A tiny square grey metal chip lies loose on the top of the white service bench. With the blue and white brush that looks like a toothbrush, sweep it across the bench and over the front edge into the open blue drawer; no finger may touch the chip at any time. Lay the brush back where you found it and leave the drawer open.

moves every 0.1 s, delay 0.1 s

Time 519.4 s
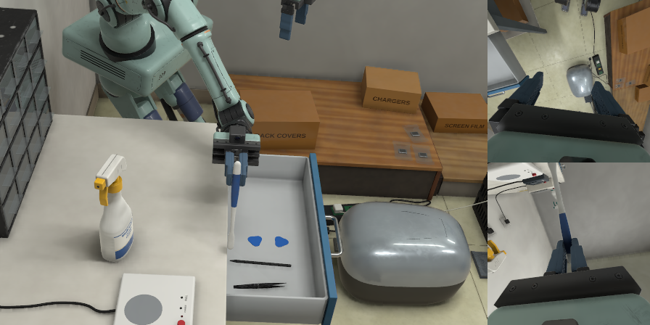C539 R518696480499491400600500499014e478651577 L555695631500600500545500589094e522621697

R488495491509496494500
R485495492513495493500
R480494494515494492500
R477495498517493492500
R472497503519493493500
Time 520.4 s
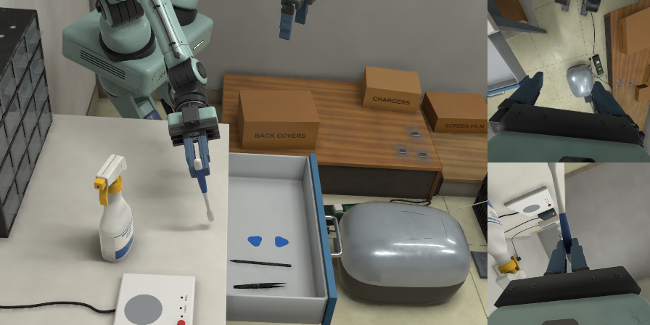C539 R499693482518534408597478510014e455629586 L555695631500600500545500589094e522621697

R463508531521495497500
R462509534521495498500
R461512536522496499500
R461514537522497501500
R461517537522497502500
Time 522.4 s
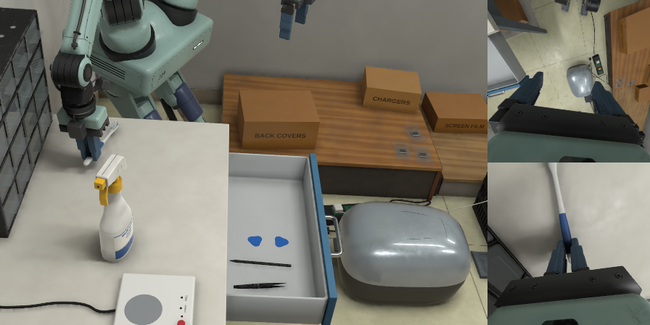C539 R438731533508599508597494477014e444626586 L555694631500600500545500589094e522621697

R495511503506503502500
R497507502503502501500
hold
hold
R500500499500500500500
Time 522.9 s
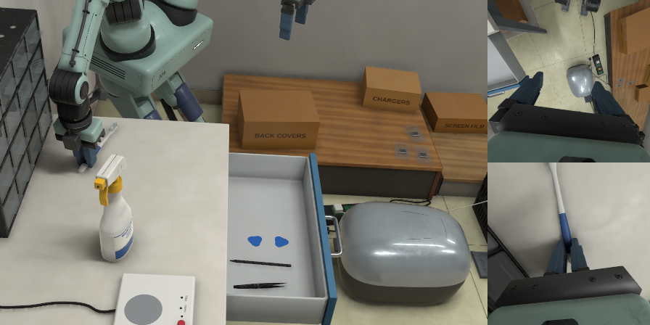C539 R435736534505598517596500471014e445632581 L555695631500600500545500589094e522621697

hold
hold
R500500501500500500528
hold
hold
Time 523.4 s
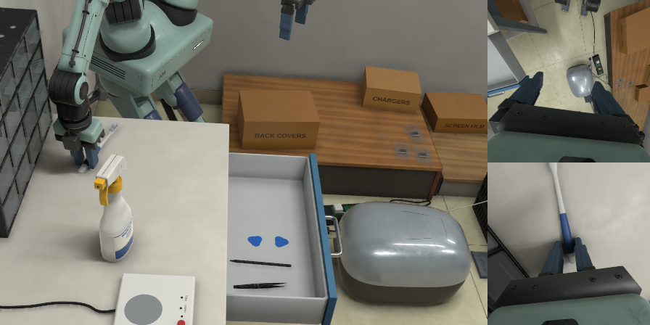C539 R435736534505598517596500471040e445632581 L555695631500600500545500589094e522621697

hold
R501499499
R500491499
R500481500
R501467504
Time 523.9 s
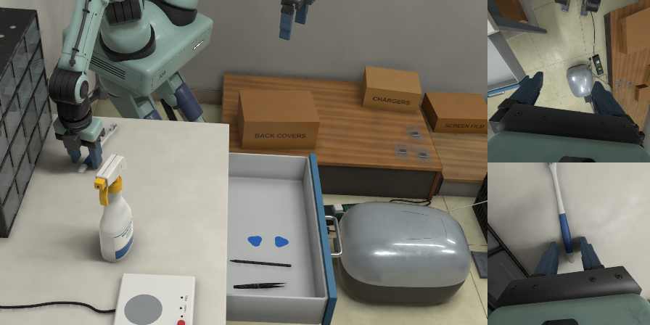C539 R435734534505598517596500471042e445631582 L555695631500600500545500589094e522621697

R503459508
R503457510
R502463509
R501477506
hold
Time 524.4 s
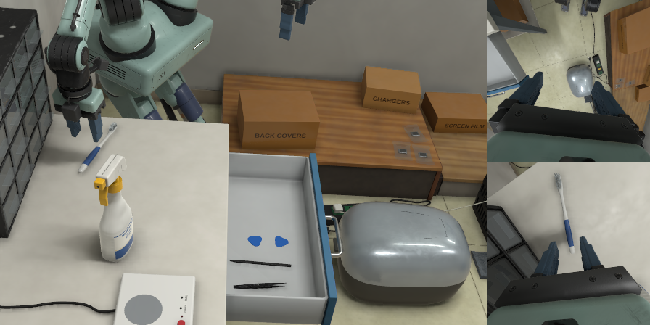C539 R436717538505598517596500471042e443623591 L555695631500600500545500589094e522621697

hold
hold
hold
hold
hold
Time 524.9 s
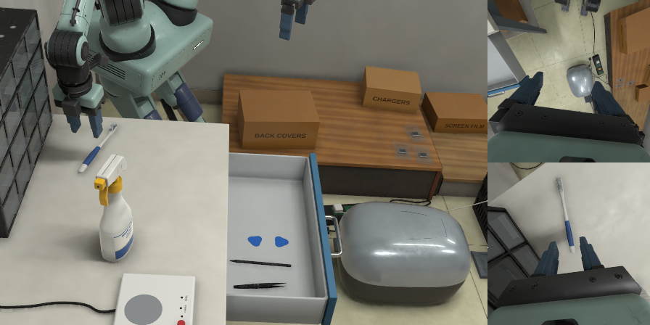C539 R436716538505598517596500471042e442622592 L555695631500600500545500589094e522621697

hold
hold
hold
hold
hold
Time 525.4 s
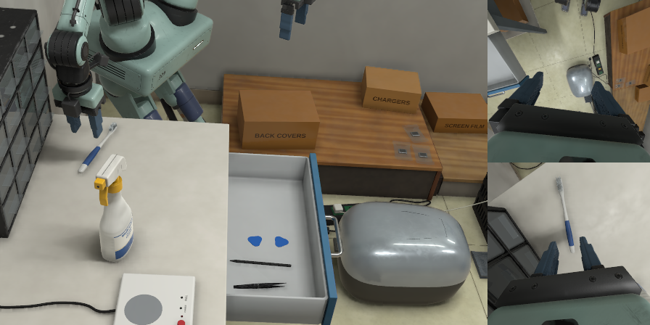C539 R436716538505598517596500471042e442622592 L555695631500600500545500589094e522621697

done
